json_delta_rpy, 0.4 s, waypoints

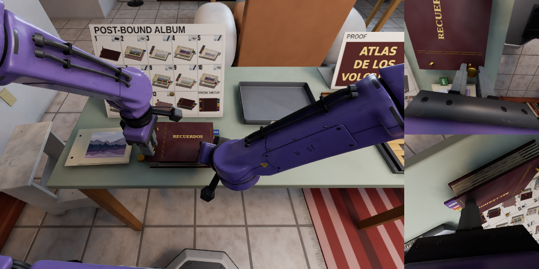R 423 9 62, 59 27 -76, -2 95 32, 0. L 416 174 78, 0 0 -100, -100 7 0, 22. Base. Head 4 53. Camera 123 5 544, 60 4 -80, 7 -100 0

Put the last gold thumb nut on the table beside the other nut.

{"right": {"position": {"x": 0.4, "y": -0.2, "z": -3.3}, "rotation": {"roll": 0.0, "pitch": 0.4, "yaw": 0.0}}, "left": {"position": {"x": -13.2, "y": 11.4, "z": -0.8}, "rotation": {"roll": 0.0, "pitch": 0.0, "yaw": -49.4}, "grip": 0.14}, "head": {"pan": 0.0, "tilt": -0.1}}
